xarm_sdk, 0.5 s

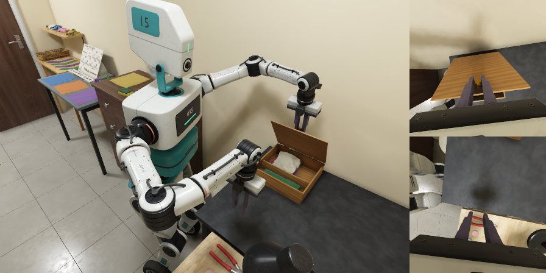R 428 -168 192, -1 0 -100, 97 -25 -1, 31. L 567 295 290, 8 23 -97, 95 -31 0, 21. Base. Camera 537 -708 883, -34 74 -58, 91 41 0
right.set_servo_cartesian([428.2, -167.7, 192.2, -179.3, 0.3, 75.5])
right.set_gripper_position(206)
left.set_servo_cartesian([566.8, 295.2, 289.6, 180.0, -14.3, 72.1])
left.set_gripper_position(142)
base.move(0.0, 0.0, 0.0)

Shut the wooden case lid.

right.set_servo_cartesian([427.9, -167.9, 192.1, -179.3, 0.3, 75.5])
left.set_servo_cartesian([558.0, 269.0, 274.0, 179.9, -13.9, 71.9])
left.set_gripper_position(102)
